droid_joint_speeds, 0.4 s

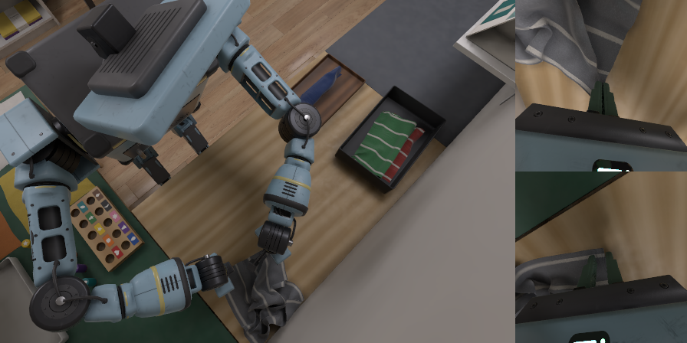R joints 119 30 -121 96 -91 61 -11, 508 -166 13, 4 -1 -100, -97 22 -4, 18. L joints 99 7 -86 70 74 -85 -36, 552 4 40, 3 -1 -100, -99 14 -3, 1. Torso joints 426. Base. Camera 583 -85 1004, -24 23 -94, 69 72 0

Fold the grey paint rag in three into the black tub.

[0.00, 0.00, -0.01, 0.02, -0.02, 0.00, 0.02, 0.88, 0.00, 0.00, 0.00, 0.00, 0.00, 0.00, 0.00, 0.99, 0.000, 0.000, 0.000, 0.000]
